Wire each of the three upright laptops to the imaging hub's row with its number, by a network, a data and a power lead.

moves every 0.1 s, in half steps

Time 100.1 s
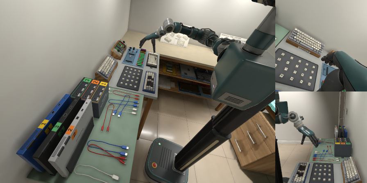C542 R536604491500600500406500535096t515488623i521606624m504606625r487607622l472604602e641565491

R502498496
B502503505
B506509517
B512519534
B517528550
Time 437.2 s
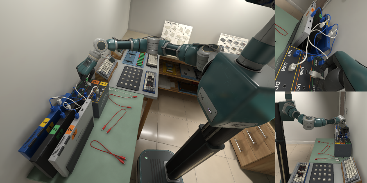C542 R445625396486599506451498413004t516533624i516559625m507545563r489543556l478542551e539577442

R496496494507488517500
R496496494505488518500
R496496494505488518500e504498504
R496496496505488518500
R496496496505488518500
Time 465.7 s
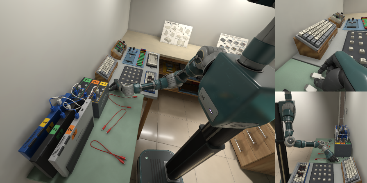C542 R472674438431572508503492600005t517532625i516560626m506544574r490540566l479540559e585625424

Rt498506498i500494498r500500499l500500499
Rt499511496i502490496m500500497r500500497l500500497
Rt499513496i502488496
Rm500500497r500500497l501500497
Rm500500497r500500497
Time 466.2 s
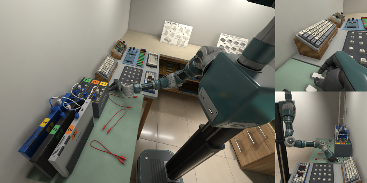C542 R472674438431572508503492600003t517533625i516558625m506544571r490540563l479540556e585625424

Rm500500497r500500497l501501498
Rm500500497r500500497l500500498
hold
R502498498t499515495i502487495m500500497r500501497l500500498
R504484498t499519493i503483493m500500497l500501498
R504464498t500516494i503485494m500500497
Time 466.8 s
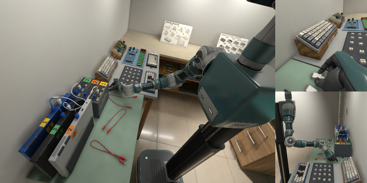C542 R472672438431572508503492600003t516534624i516558625m506544565r490541558l479541552e585625424

R506442496t500510497i501490497m500500497r500501498l500501499
R505430490500496500500t501508498i501491498m500501498l500501499e506480528
R507412483500492498500r499501499e507472538
R508400479500488496500r499502499e506468544
R508392471500482496500t501510497i502490496e504462546
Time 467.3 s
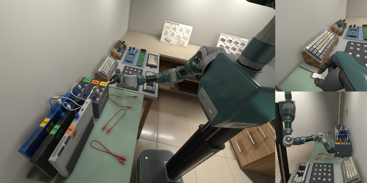C542 R473653435432573505498492600004t516533624i516558626m506545563r490542556l478542551e587620432

R507392467500476494500t501512496i502488495e502456548
R507392461500470494500t502514496i502487495e498448550
R507396459499466492500t502516495i502486495e496442552
R507406459499464492500t502518494i503484494e494438551
R505416461499462492500t502519493i503482493e494436549
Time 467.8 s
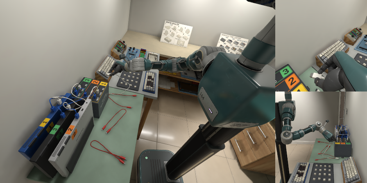C542 R475625424439578485468493595003t516534624i516558625m506545563r490543556l478542551e586607444

R505426461501462492500e496436545
R503434464502462494500t502517495i503484494e497434540
R503442468502462494500t502515495i503485494e501436536
R504448470501462492500t502513496i502487495
R504452472501462492500t501511496i501489496
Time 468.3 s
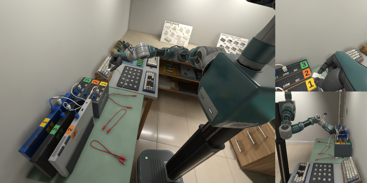C542 R476609415453582467437495578003t516534624i516558625m506545563r490543556l478542551e584590454

R502456472502462494500t501509497i501491497
R502460474502460496500t501509498
R502462476502460496500i501492498
R502466478504462494500t501510497i501491497
R502468478504462494500t501509497i501491497
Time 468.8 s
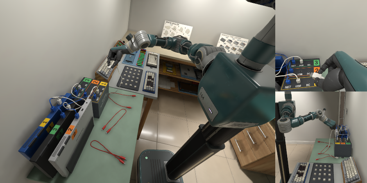C542 R477599409471585456414498551004t516534624i516559626m506545563r490543556l478542551e584576460

R502470478504462496500
R502472478504462496500
R504474480504462496500e488478503
R504474480504462498500t501510497e484504497
R504476478504462498500t501509498e475516494
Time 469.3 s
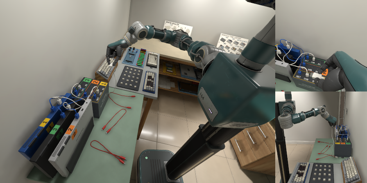C542 R479593404491587452402500519004t516533624i516558625m506545563r490543556l478542551e580567461

R504476480504462498500e469524490
R506476479504460498500
R508478479506460500500
R509480481506462500500
R511480481504462500500
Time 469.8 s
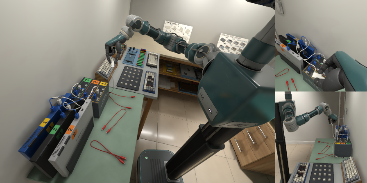C542 R481587400508589456401501484004t517533625i516558625m506545563r490543556l478542551e572574458

R511480481504462500500
R513480483504462500500
R515480483506462500500
R517480483504460500500
R516478481504460502500
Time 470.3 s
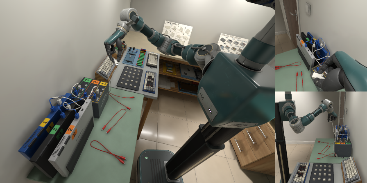C542 R485582396523591465413502450004t517533625i516558625m506545563r490543556l478542551e561579454

R518478480504462502500
R520478480504462502500
R523478482502462502500
R522478480502462502500e469494486
R526476480502462502500e471488488
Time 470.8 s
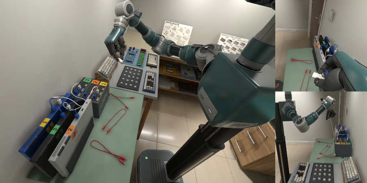C542 R490577392531592477436503423004t517533625i516558625m506545563r490543556l478542551e551579449

R530474479502462502500
R532472479500462504500
R534472477500460504500e477482492
R536470477500462502500e486466501
R540468477500464502500e488462503
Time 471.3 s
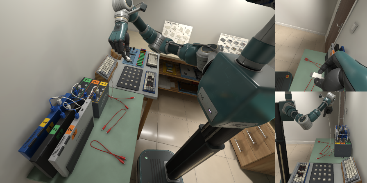C542 R498570387534593490466502406004t517533625i516558625m506545563r490543556l478542551e545574447

R540468477498468502500e490472501
R536470479498472502500e490480499
R531476481498478502500t502510497i501492497e492482499
R519486488
R509494493
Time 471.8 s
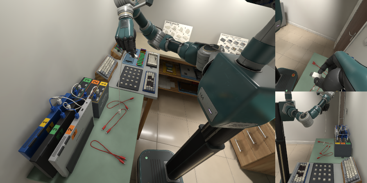C542 R505564383534594495484501401004t517534625i516559625m506545563r490543556l478542551e543569447

R504498498
hold
hold
hold
R504500496
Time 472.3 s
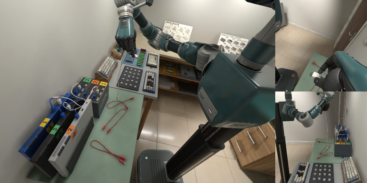C542 R505564383534594495484500401004t518534624i516559625m506545563r490543556l478542551e543569447

hold
hold
hold
Rt500508498
hold
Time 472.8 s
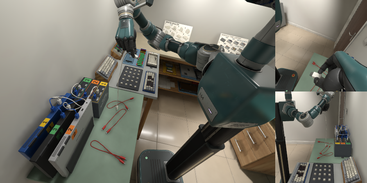C542 R506564383534594495484500401004t518533625i516559625m506545563r490543556l478542551e543569447

hold
hold
hold
hold
hold
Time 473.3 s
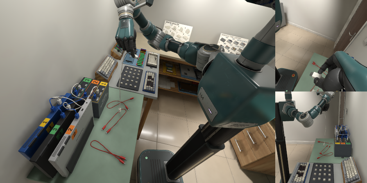C542 R506564383534594495484500401004t517533625i516559625m506545563r490543556l478542551e543569447

hold
hold
hold
hold
hold
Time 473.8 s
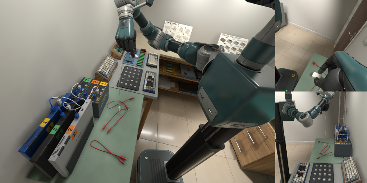C542 R506564383534594495484500401004t517533625i516559625m506545563r490543556l478542551e543569447

hold
hold
hold
hold
hold
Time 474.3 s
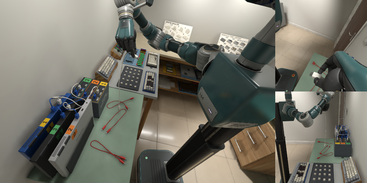C542 R506564383534594495484500401004t517533625i516559625m506545563r490543556l478542551e543569447

hold
hold
hold
hold
hold
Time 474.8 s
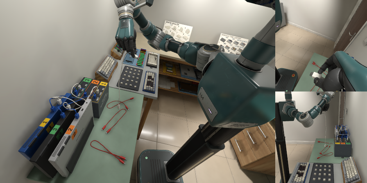C542 R506564383534594495484500401004t517533625i516559625m506545563r490543556l478542551e543569447

Rt499509497
hold
hold
hold
hold
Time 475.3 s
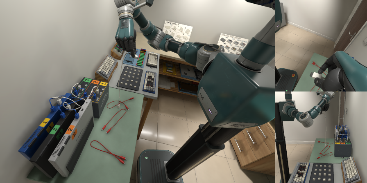C542 R506564383534594495484500401004t516533624i516559625m506545563r490543556l478542551e543569447

hold
hold
hold
hold
hold
